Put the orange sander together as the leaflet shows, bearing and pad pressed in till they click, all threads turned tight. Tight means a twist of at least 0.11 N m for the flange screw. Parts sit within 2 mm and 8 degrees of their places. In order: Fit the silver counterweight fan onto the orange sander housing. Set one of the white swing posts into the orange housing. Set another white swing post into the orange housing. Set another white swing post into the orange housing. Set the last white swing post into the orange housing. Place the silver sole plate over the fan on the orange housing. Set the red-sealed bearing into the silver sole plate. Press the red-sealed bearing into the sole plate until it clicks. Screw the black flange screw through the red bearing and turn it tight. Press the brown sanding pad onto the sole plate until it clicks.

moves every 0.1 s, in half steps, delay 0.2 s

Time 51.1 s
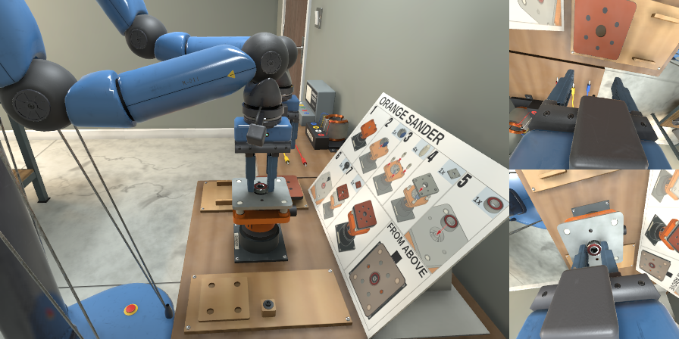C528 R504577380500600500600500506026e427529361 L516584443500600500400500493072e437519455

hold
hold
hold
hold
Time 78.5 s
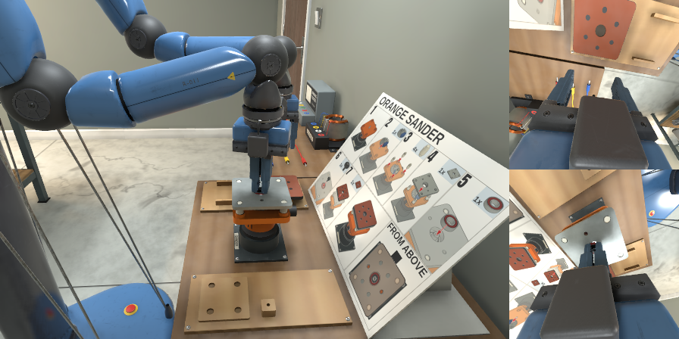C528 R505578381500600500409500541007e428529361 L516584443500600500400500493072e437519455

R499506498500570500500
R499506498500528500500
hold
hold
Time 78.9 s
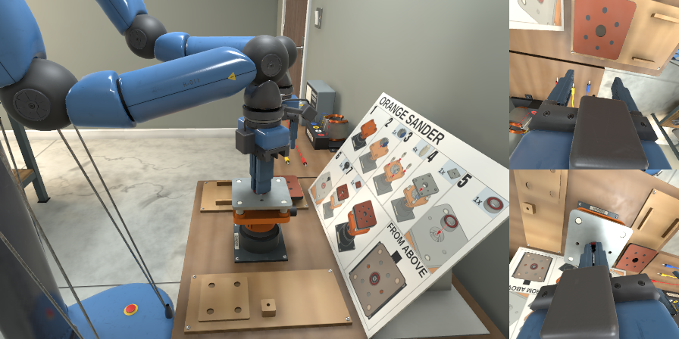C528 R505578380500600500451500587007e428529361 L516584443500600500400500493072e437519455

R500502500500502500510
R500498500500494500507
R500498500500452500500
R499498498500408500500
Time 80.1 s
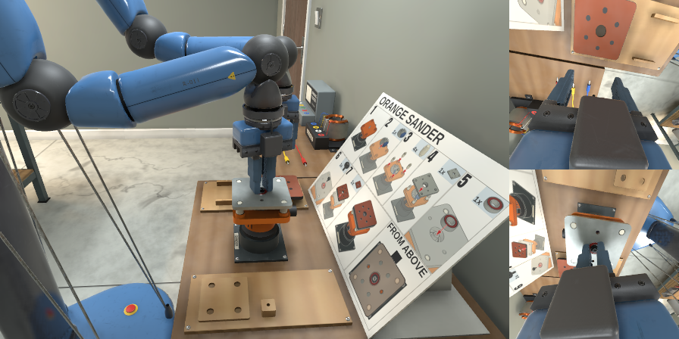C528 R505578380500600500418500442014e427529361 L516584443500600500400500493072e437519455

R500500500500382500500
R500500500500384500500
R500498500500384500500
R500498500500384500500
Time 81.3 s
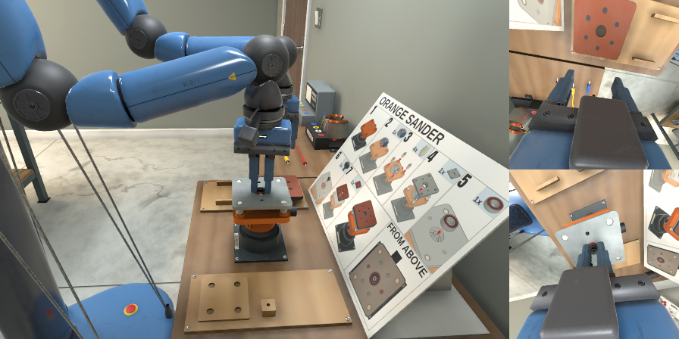C528 R505578380500600500600500503014e428529361 L516584443500600500400500493072e437519455

R500500500500382500500
R500500500500384500500
R500502500500384500500
R500504500500390500500
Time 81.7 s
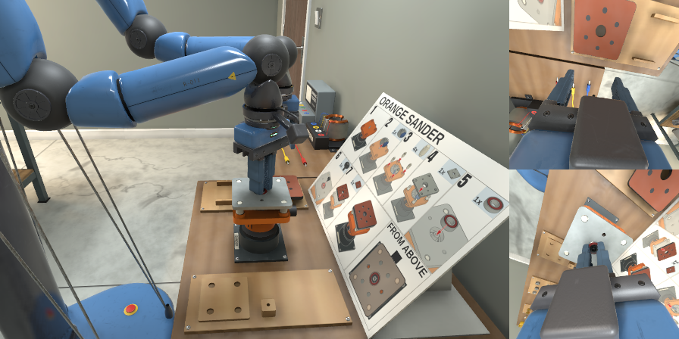C528 R505578380500600500552500585014e428529361 L516584443500600500400500493072e437519455

R500502500500432500500
R497502499500476500500
hold
hold
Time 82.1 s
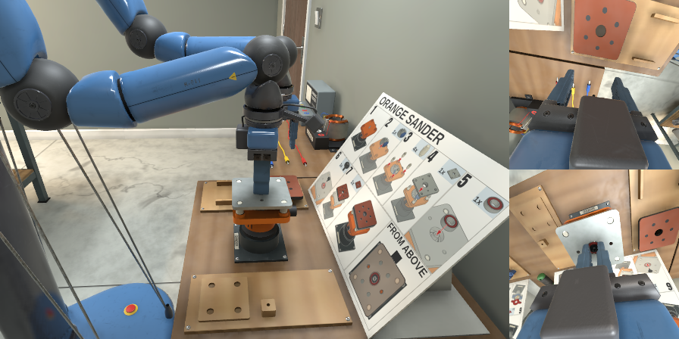C528 R505578380500600500503500600014e428529361 L516584443500600500400500493072e437519455

R498508501500502500485
R497514499500510500500
R496524500500550500500
R493530499501594502500
R493532499501614502500
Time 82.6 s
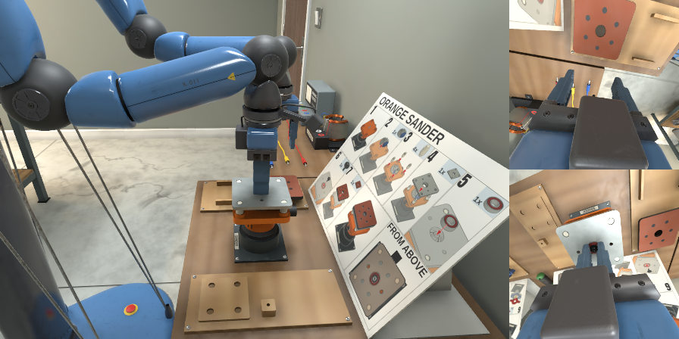C528 R505578380500600500504500600014e428529361 L516584443500600500400500493072e437519455

R495534498501620504500
R495534498501620504500
R496534500500620504500
R496534500500620504500
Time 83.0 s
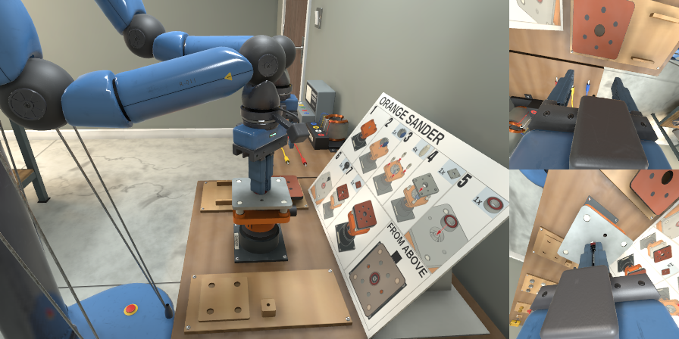C528 R505578380502600500573498568007e427529361 L515584443501600500400501493072e437519455

R496534500501620504500
R496534500501618504500
R496534500501618504500
R496534500501620504500
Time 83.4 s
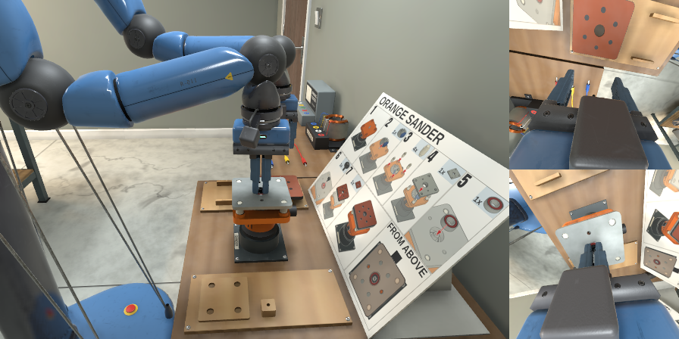C528 R504578380501600500599499486007e427529361 L515584443501600500400501493072e437519455

R496534500501620502500
R496534500501620502500
R496534500501620504500
R497534499501620504500
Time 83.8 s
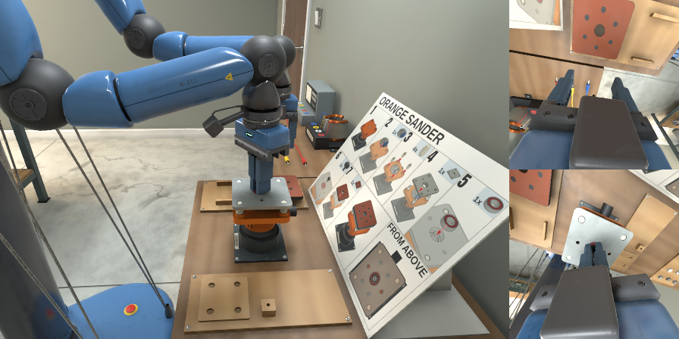C528 R504578380502600500552499415007e427529361 L515584443501600500400501493072e437519455

R497534499501620504500
R497534499501620502500
R497534497501620502500
R497534497503618503500
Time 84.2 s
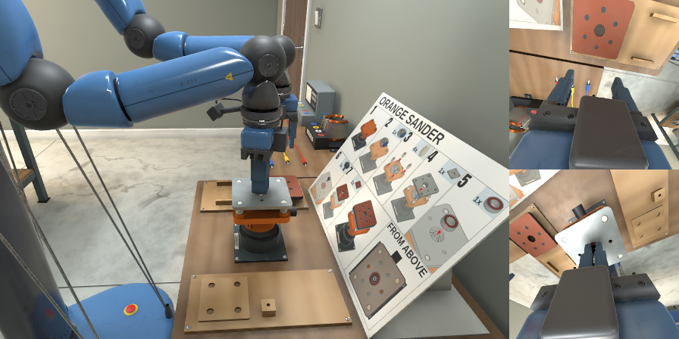C528 R504578380501600500457500410007e427529361 L515584443501600500400501493072e437519455

R497534497501620504500
R497534497501620502500
R495534498501618502500
R495534498501620504500
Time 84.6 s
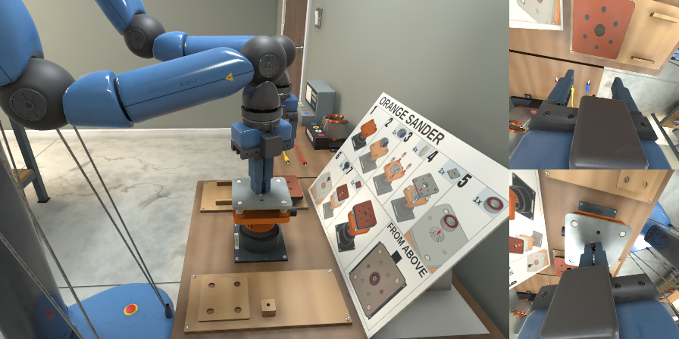C528 R504578381501600500403501477007e427529361 L515584443501600500400501493072e437519455

R495532498501620504500
R497520499500620504500
R499508498500612504500
R500506500501570502500
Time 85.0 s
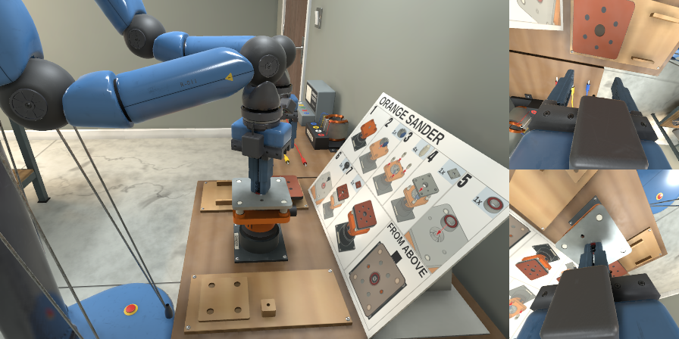C528 R505578381501600500414501551007e427529361 L515584443501600500400501493072e437519455

R500506500500526500500
hold
hold
R500502500500502500510
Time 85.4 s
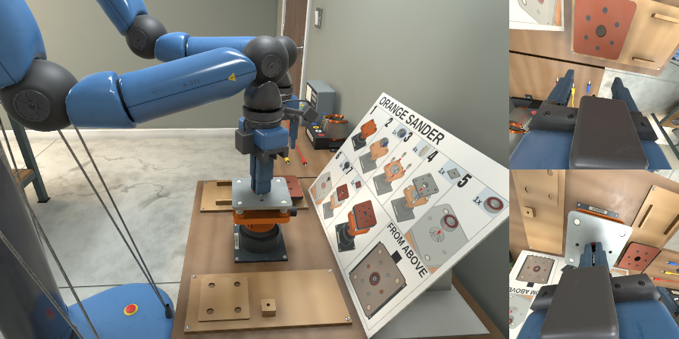C528 R505578380500600500452500587007e428529361 L516584443500600500400500493072e437519455

R500500500500494500507
R500498500500452500500
R500498500500408500500
R499500498500388500500
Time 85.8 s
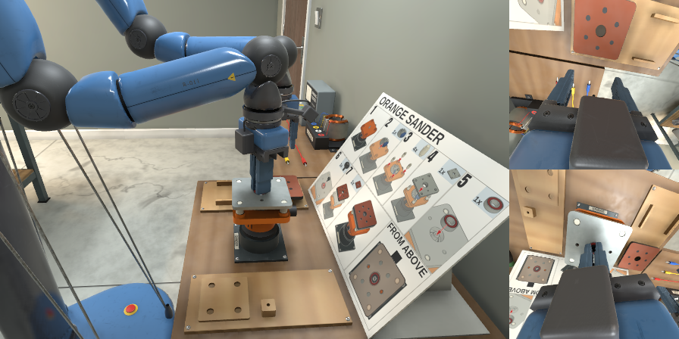C528 R505578380500600500450500587007e427529361 L516584443500600500400500493072e437519455

R499500498500384500500
R500500500500382500500
R500500500500384500500
R500500500500384500500
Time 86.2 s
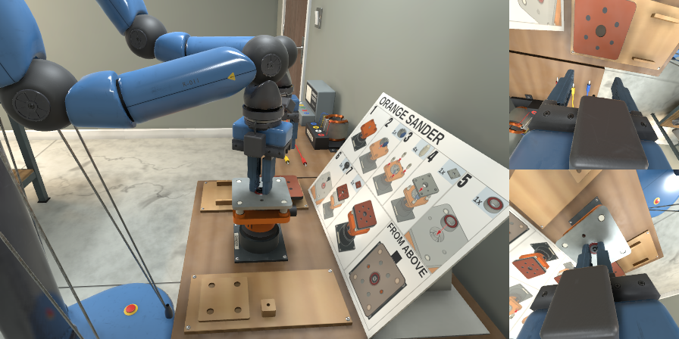C528 R505578380500600500404500527014e427529361 L516584443500600500400500493072e437519455

R498500501500384500500
R498500501500382500500
R500500500500382500500
R500502500500384500500
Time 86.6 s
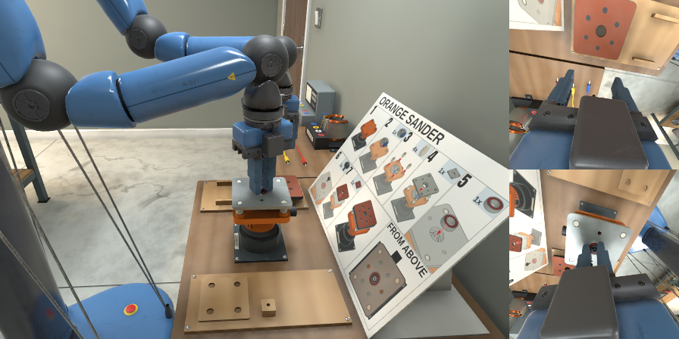C528 R505578380500600500425500434014e427529361 L516584443500600500400500493072e437519455

R500502500500384500500
R500500500500384500500
R500498500500382500500
R500500500500382500500
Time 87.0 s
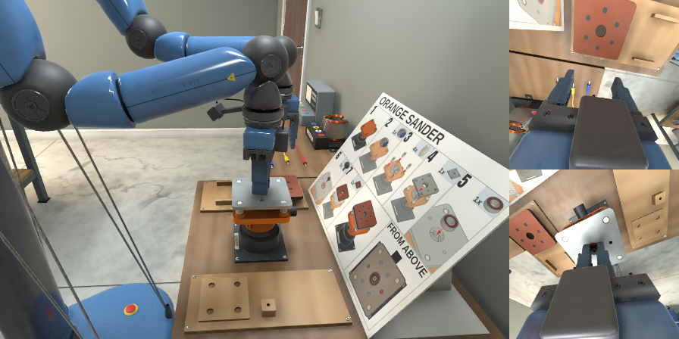C528 R505578380500600500493500400014e427529361 L516584443500600500400500493072e437519455

R500500500500382500500
R500500500500384500500
R498500501499384498500
R498500501499384498500
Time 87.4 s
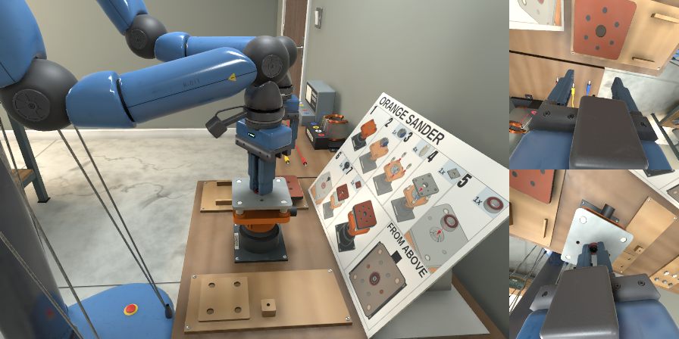C528 R505578380500600500573501432014e428529361 L516584443500600500400500493072e437519455

R500500500500384500500
R500500500500382500500
R500498500500382500500
R500498500500384500500
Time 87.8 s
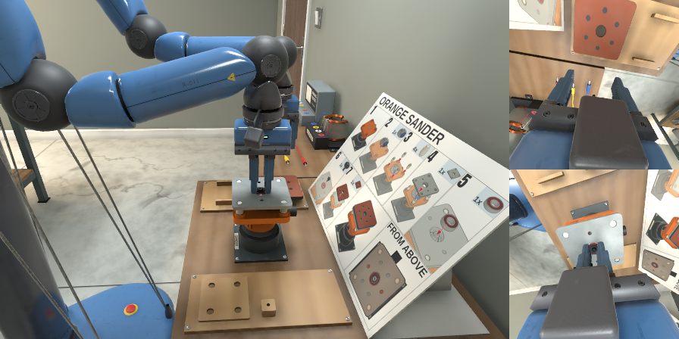C528 R505578380500600500599500513014e428529361 L516584443500600500400500493072e437519455

R500500500500384500500
R499502498500384500500
R500504500500392500500
R498504501500432500500
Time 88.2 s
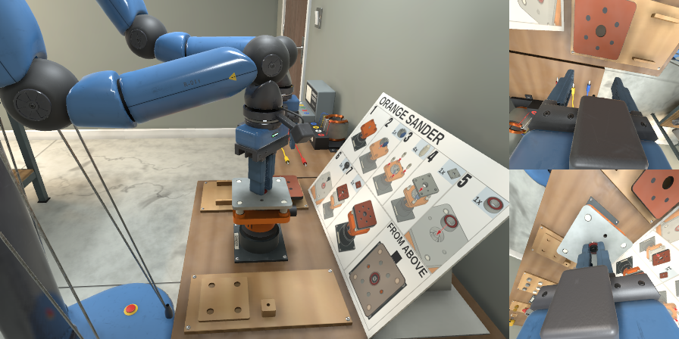C528 R505578380500600500543500590014e428529361 L516584443500600500400500493072e437519455

R498504501500476500500
R498504501500496500500
hold
R497504499500502500485
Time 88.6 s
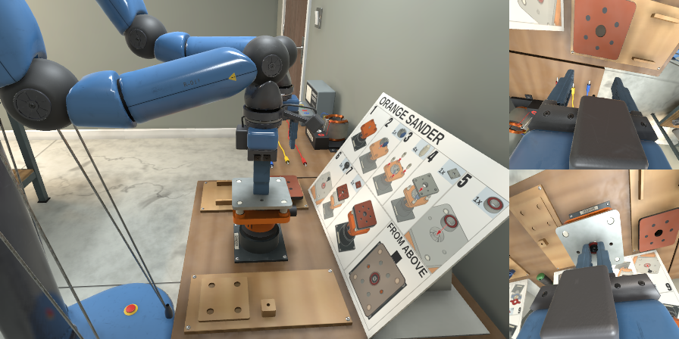C528 R505578380500600500503500600014e428529361 L516584443500600500400500493072e437519455

R497510499
R496516500500510500500
R495524498500550500500
R493532499501594502500
R493534499501614504500
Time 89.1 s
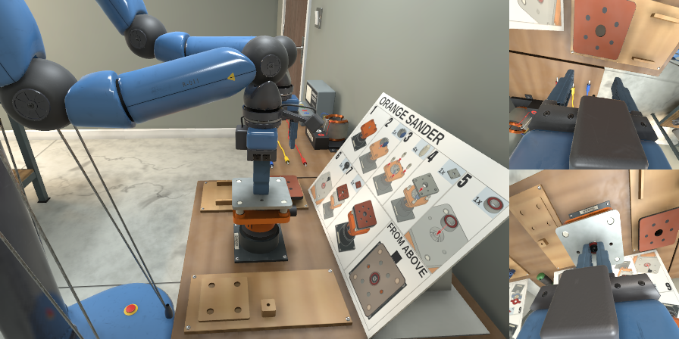C528 R505578380501600500505500600008e428529361 L516584443500600500400500493072e437519455

R493534499501618504500
R493534499501620504500
R494534500500620504500
R494534500500620504500
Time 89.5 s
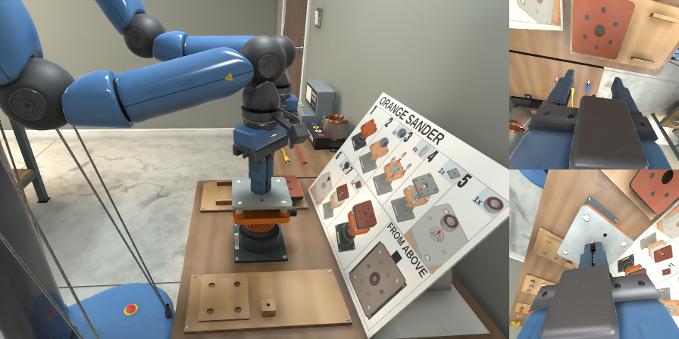C528 R505578380502600500580498560008e427529361 L515584443501600500400501493072e437519455

R496534500501618504500
R496534500501618504500
R496534500501620504500
R496534500501620504500
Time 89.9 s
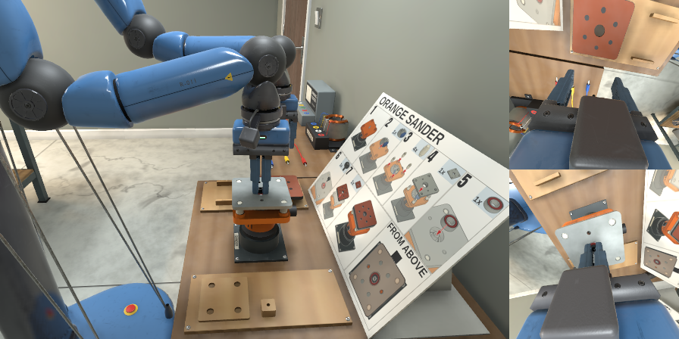C528 R504578380501600500597499476008e427529361 L515584443501600500400501493072e437519455

R496534500501618504500
R496534500501620502500
R497534499501620502500
R497534499501620504500
